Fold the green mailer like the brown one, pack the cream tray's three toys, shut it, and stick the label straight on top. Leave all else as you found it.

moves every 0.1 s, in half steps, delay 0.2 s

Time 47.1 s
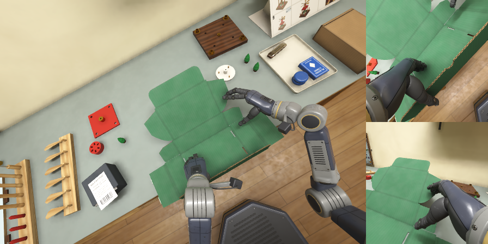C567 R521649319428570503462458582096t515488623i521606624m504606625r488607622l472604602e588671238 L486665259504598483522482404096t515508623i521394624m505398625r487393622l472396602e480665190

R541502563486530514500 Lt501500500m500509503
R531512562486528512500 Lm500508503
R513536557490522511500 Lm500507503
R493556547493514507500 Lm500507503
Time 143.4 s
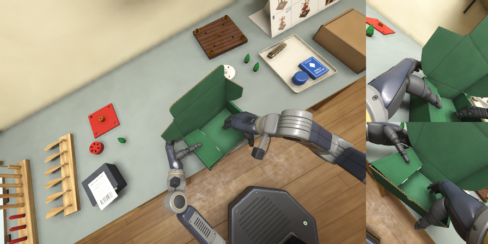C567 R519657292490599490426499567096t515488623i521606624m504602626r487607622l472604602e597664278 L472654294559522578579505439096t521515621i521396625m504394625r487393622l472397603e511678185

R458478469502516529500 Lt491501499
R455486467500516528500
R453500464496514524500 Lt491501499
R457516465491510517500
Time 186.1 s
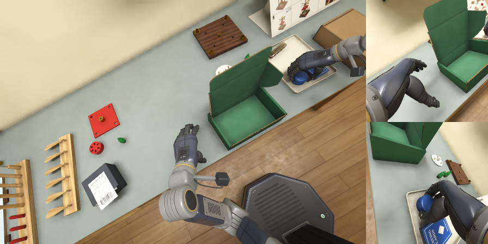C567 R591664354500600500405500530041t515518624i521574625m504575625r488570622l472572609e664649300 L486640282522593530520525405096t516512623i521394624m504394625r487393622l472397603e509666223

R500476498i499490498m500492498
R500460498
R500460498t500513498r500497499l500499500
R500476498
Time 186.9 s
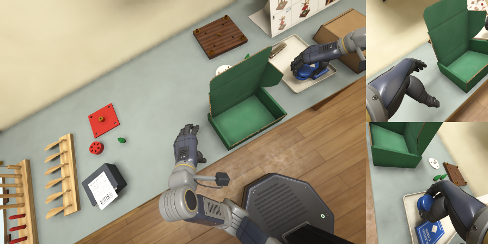C567 R591656354500600500405500530038t515520624i521572625m503574625r487568622l473570609e664645303 L486640282522593530520525405096t516512623i521394624m504394625r487393622l472397603e509666223

hold
R490464474500504500500
R478428448500508500500e499474516
R470418435502512500500e495466521
R466428430500512500500
R464448421500514500500
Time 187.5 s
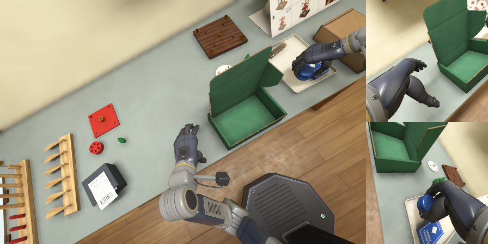C567 R588647347500600500406500534038t515520624i521572625m503574625r487568622l473570609e664641306 L486640282522593529520525405096t516512623i521394624m504394625r487393622l472397603e509666223

R459468413500514500500
R456484406500514500500
R454494406498516500500
R449500409498516500500t499514497r500499500e455484517
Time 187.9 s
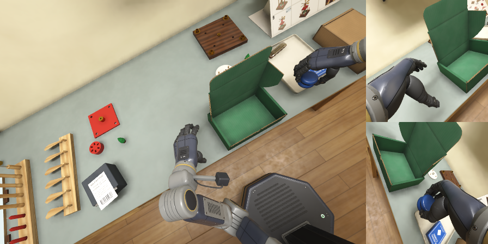C567 R579637329500600501410499544038t515520624i521572625m503574625r487568622l473570609e658638309 L486640282522593530520525405096t516512623i521394624m504394625r487393622l472397603e509666223

R445500414500516500500
R431498426500516500500
R416498440498516500500e419448526
R408500453498516500500e418438521
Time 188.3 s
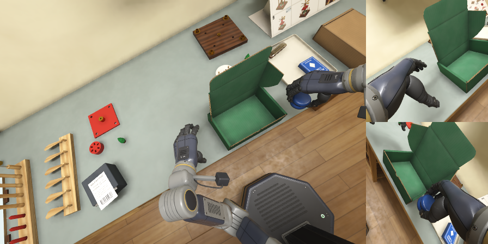C567 R567637310500600501416500555038t515520624i521572625m503574625r487569622l473570609e645634313 L486640282522593530520525405096t516512623i521394624m504394625r487393622l472397603e509666223

R407500461500516500500
R405498463500514502500
R402498464500514502500
R401502470500514500500
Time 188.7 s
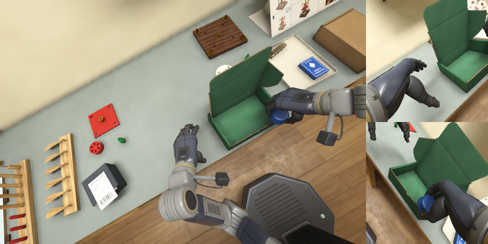C567 R546637300501600500423501564038t515520624i521572625m503574625r487569622l473570609e624623315 L486640282522593529520525405096t516512623i521394624m504394625r487393622l472397603e509666223

R403508483500514500500e417474473
R413522511500510502500
R427536537502506502500
R456554538
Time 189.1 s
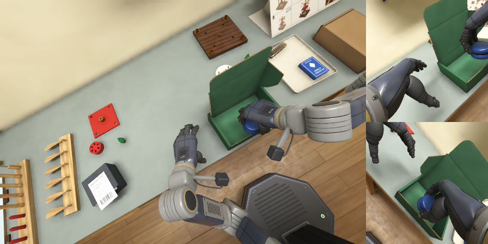C567 R524638295501600500430501572038t515520624i521572625m503574625r487569622l473570609e605618309 L485640282523593530520525405096t516512623i521394624m504394625r487393622l472397603e509666223

R480564525e500544490
R496568512500500502500e511548494
R501566504
R504554503
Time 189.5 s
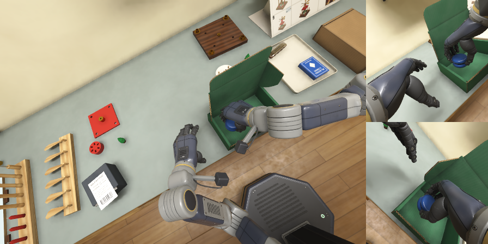C567 R515651301501600500432501573038t515520624i521572625m503574625r487569622l473570609e604626307 L486640282523593530520525405096t516512623i521394624m504394625r487393622l472397603e509666223

R504542501
R502530500
R502520500
R502510500
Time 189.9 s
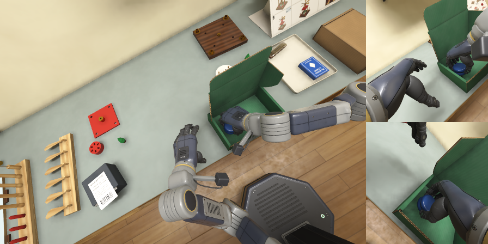C567 R515662302500600500432500573038t515520624i521572625m503574625r487569622l473570609e606631306 L486640282523593530520525405096t516512623i521394624m504394625r487393622l472397603e509666223

hold
hold
hold
hold
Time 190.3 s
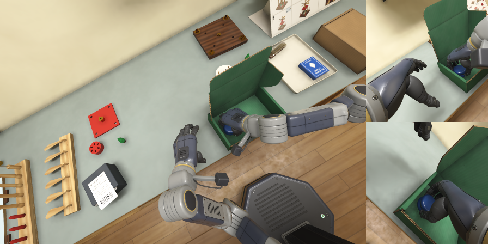C567 R514664302500600500432500573038t515520624i521572625m503574625r487569622l473570609e606632306 L486640282523593530520525405096t516512623i521394624m504394625r487393622l472397603e509666223

hold
R504498501
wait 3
Rt500508499i500496500m501496499
Rt500501500i500499500m500499500r500499500
Rt500499500i500501500m500501500r500501500l500501500
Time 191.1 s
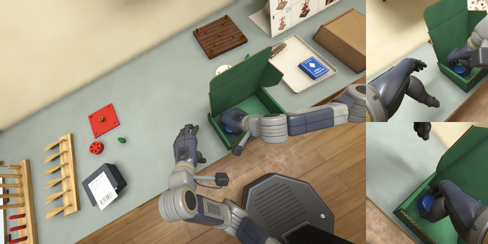C567 R515664302500600500432500573038t515520624i521572625m503574625r487569622l473570609e606632306 L486640282523593530520525405096t516512623i521394624m504394625r487393622l472397603e509666223

Rt500498500i500502500m500503500r500503500l500503500
Rt500497500i500504500m500504500r500505500l500505500
Rt500494500i500507500m500506500r500509500l500509500
Rt500486500i500515500m500513500r500518500l500519499
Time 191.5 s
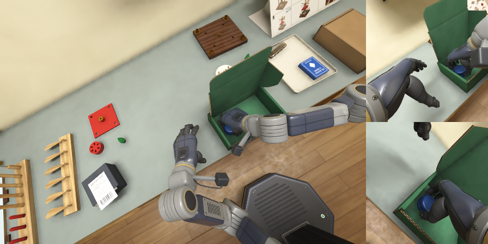C567 R515664302500600500432500573044t515517624i521575625m504577626r487571622l472573609e606632306 L486640282523593530520525405096t516512623i521394624m504394625r487393622l472397603e509666223

Rt500479500i500521500m500520499r501519501l500523496
Ri500517500m500517500r500518500l500517495
Ri500510500r500513499
Rr500507499
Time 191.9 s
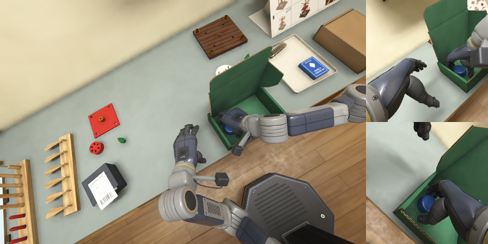C567 R515664302500600500432500573084t514498624i521596626m504597625r488593623l472597606e606632306 L486640282523593530520525405096t516512623i521394624m504394625r487393622l472397603e509666223

hold
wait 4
R504496499
hold
R502492500
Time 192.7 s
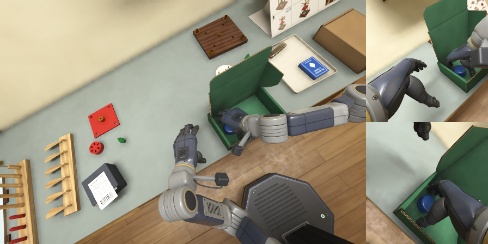C567 R515664302500600500432500573090t514494624i521600626m503600626r488599622l473596607e606632306 L486640282523593530520525405096t516512623i521394624m504394625r487393622l472397603e509666223

R502476498
R503454496
R505430497e489460508
R510418489e489454508
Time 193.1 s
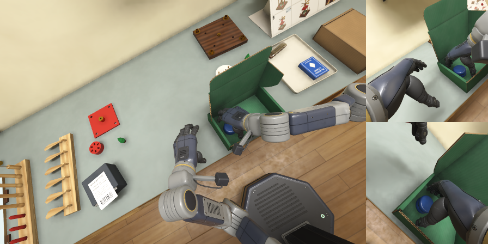C567 R515660302500600500432500573090t514495624i521600626m503600626r488599622l473596607e606631306 L486640282523593530520525405096t516512623i521394624m504394625r487393622l472397603e509666223

R522426475e493462507
R544446466500496500500
R574474467500490500500
R594492482500482500500
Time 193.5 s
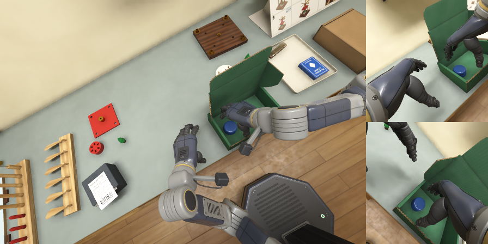C567 R518645299500600500431500573090t514495624i521600626m503600626r488599622l473596607e604623308 L485640282523593530520525405096t516512623i521394624m504394625r487393622l472397603e509666223

R604500506500472500500
R605500527500466500500e614532522
R604500535498464498500e621534513
R604500535498464498500e621534501
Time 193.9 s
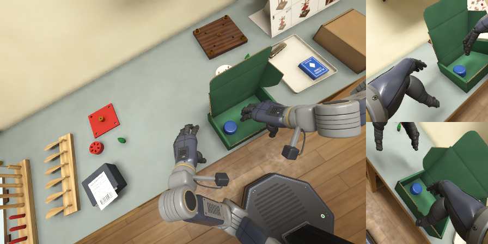C567 R541643298499600501418499558090t514495624i521600626m503600626r488599622l473596607e625629314 L486640282523593530520525405096t516512623i521394624m504394625r487393622l472397603e509666223

R602500536500464500500e617534488
R596500543500464500500e609534477
R589500554500462500500e591528472
R581498565500462500500
